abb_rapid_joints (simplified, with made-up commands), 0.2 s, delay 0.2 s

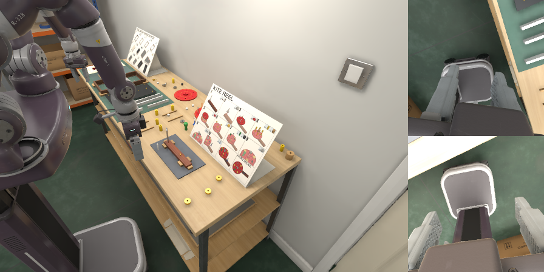R joints -17 18 28 120 0 14 17, 334 -104 236, 0 0 -100, 0 -100 0, 94. L joints 75 15 54 77 0 34 -5, 160 562 229, 0 1 -100, 94 -34 0, 42. Torso joints 856. Base. Camera 325 -721 755, 30 71 -64, 92 -39 0
T_ROB_R: MoveAbsJ [-17.1,18.0,28.4,119.8,-0.1,13.8,17.2], v10, fine, tool0;
T_ROB_R: g_MoveTo 94.0;
T_ROB_L: MoveAbsJ [75.0,15.1,53.9,76.7,0.0,33.6,-4.7], v10, fine, tool0;
T_ROB_L: g_MoveTo 42.4;
Set_torso [855.8];
Set_base [0.0,0.0,0.0];

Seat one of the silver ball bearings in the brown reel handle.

T_ROB_R: MoveAbsJ [-17.2,18.0,28.4,119.8,-0.2,13.8,17.3], v150, fine, tool0;
T_ROB_L: MoveAbsJ [75.0,15.2,53.9,76.6,0.0,33.7,-4.8], v200, fine, tool0;
Set_base [-20.6,38.7,-9.8];
